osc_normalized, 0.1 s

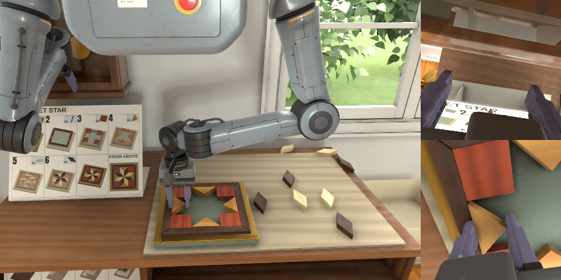R 64 -12 52, 0 0 -100, 0 -100 0, 37. L 336 381 323, 56 0 -83, 0 -100 0, 94. Base. Camera -678 -65 595, 90 -5 -42, -5 -100 0

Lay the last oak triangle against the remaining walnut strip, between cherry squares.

[0.000, 0.003, -0.004, 0.000, 0.000, 0.000, 0.38, 0.000, 0.000, 0.000, 0.000, 0.000, 0.000, -1.00, 0.000, 0.000, 0.000]
